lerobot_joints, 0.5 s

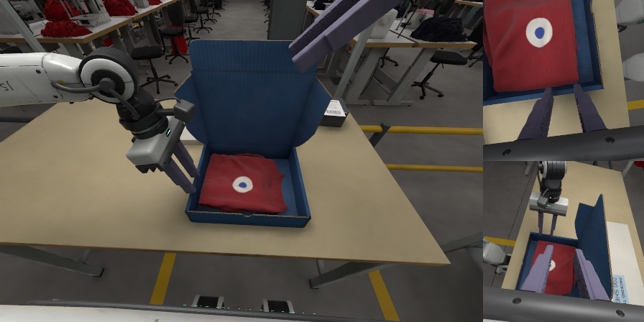R joints 115 47 -79 95 -46 77 -34, 437 -71 1174, 5 71 -70, 100 -2 6, 36. L joints 108 50 -103 119 -74 74 -24, 386 141 905, 0 -22 -98, -100 0 0, 36. Torso joints 292. Base. Head 3 49. Camera 148 4 1258, 66 3 -75, 5 -100 0
{"right_j1.pos": 114.9, "right_j2.pos": 47.4, "right_j3.pos": -79.2, "right_j4.pos": 94.5, "right_j5.pos": -46.3, "right_j6.pos": 77.1, "right_j7.pos": -33.7, "right_grip.pos": 28, "left_j1.pos": 108.4, "left_j2.pos": 50.0, "left_j3.pos": -103.3, "left_j4.pos": 119.4, "left_j5.pos": -74.2, "left_j6.pos": 73.6, "left_j7.pos": -23.6, "left_grip.pos": 28, "t1.pos": 291.9, "forward.pos": 0.0, "left.pos": 0.0, "turn_left.pos": 0.0, "pan.pos": 2.9, "tilt.pos": 48.7}

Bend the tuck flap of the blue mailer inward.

{"right_j1.pos": 110.4, "right_j2.pos": 39.1, "right_j3.pos": -76.1, "right_j4.pos": 81.8, "right_j5.pos": -45.0, "right_j6.pos": 72.8, "right_j7.pos": -41.7, "right_grip.pos": 28, "left_j1.pos": 107.6, "left_j2.pos": 49.5, "left_j3.pos": -103.8, "left_j4.pos": 119.6, "left_j5.pos": -75.5, "left_j6.pos": 73.1, "left_j7.pos": -23.0, "left_grip.pos": 28, "t1.pos": 291.8, "forward.pos": -0.1, "left.pos": 0.0, "turn_left.pos": 0.0, "pan.pos": 3.0, "tilt.pos": 48.7}
